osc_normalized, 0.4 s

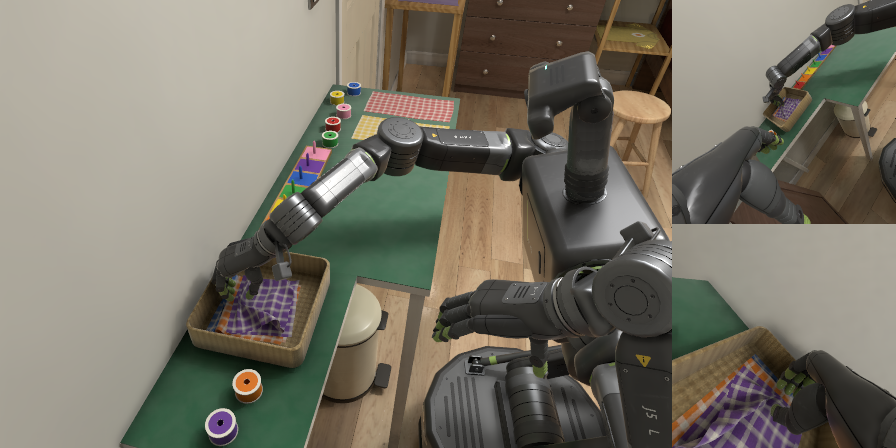R 697 102 860, 10 -1 -100, 99 12 9, 21, tips 15 28 125, 21 65 125, 4 65 126, -12 65 122, -28 66 109. L 286 336 1083, 0 0 -100, -86 52 0, 96, tips 15 12 123, 21 -106 124, 4 -106 125, -13 -107 122, -28 -104 102. Base. Camera 446 702 1598, 7 -74 -67, -100 -9 -1

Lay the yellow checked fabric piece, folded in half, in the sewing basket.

[0.022, -0.004, 0.115, 0.000, -0.025, -0.029, 0.57, 0.000, 0.000, 0.000, 0.000, 0.000, 0.000, 0.000, 0.000, 0.000, 0.000, 0.000, 0.000, 0.000, 0.000, 0.000, 0.000, 0.000, 0.000, 0.000, 0.000, 0.000, -1.00, 0.000, 0.000, 0.000, 0.000, 0.000, 0.000, 0.000, 0.000, 0.000, 0.000, 0.000, 0.000, 0.000, 0.000, 0.000, 0.000, 0.000, 0.000]
